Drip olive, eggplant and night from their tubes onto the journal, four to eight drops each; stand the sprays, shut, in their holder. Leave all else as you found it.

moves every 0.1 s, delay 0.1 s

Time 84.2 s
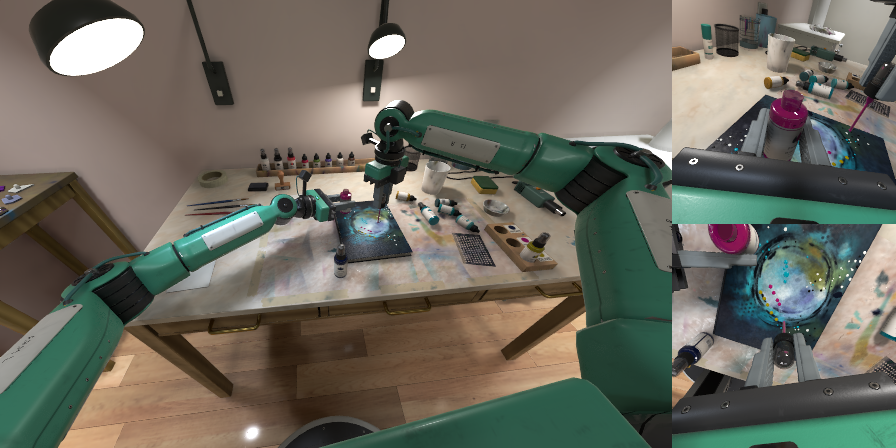C541 R530595376500600500577500564023e612549330 L511603396587517546547500412033e397594305

hold
hold
hold
hold
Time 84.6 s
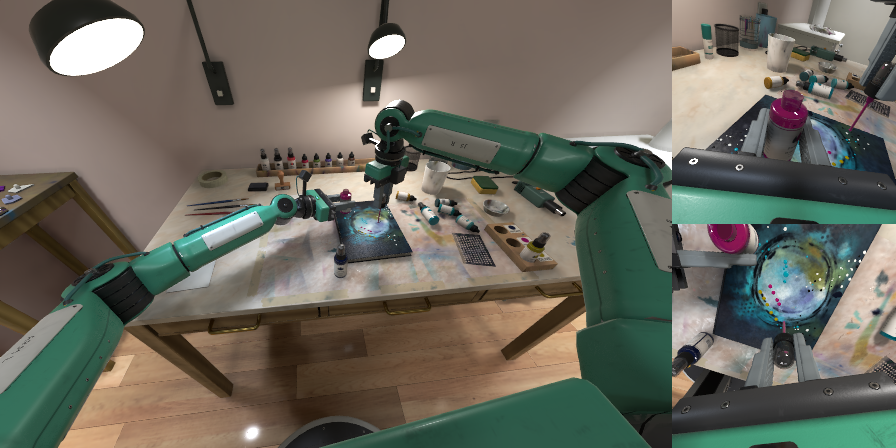C541 R530595376500600500577500564023e612549330 L511603396587517546547499412033e397594305

R500499498
hold
R501499498
hold
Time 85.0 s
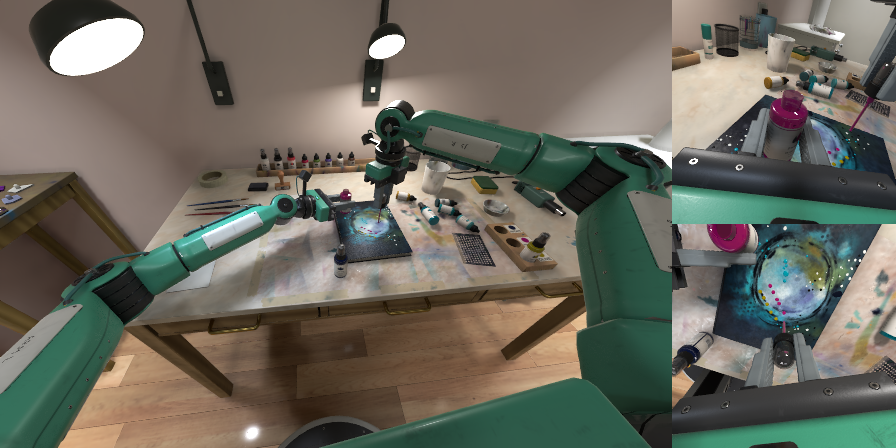C541 R531595376500600500577500564023e612549330 L511603396587517546547500412033e397594305

R501498498
hold
R500499498
R499497499
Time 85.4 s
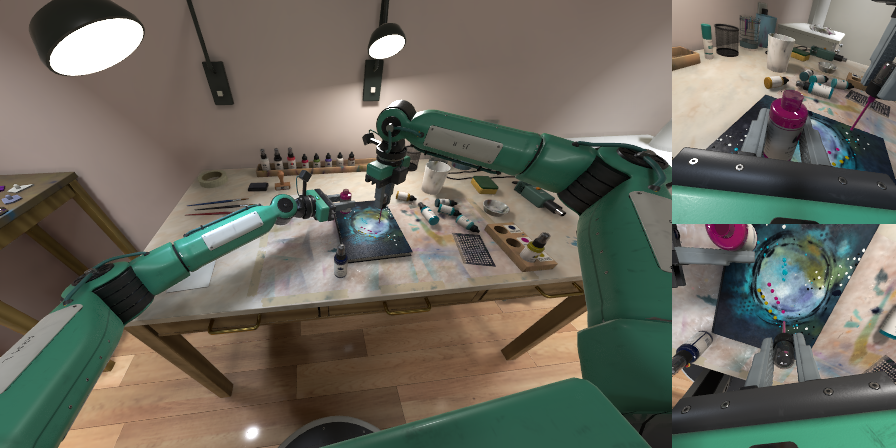C541 R531595376500600500577500564023e612549330 L511603396587517546547500412033e397594305

R492489504
R483478510
R475468515
R471462518
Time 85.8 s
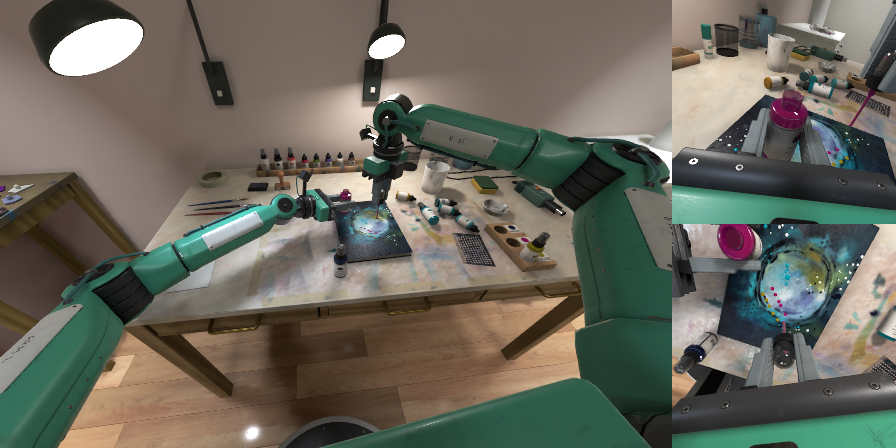C541 R528591378500600500576500564023e608547332 L511603396587517546547500412033e397594305

R470464518
R471469518
R474479517
R477487515
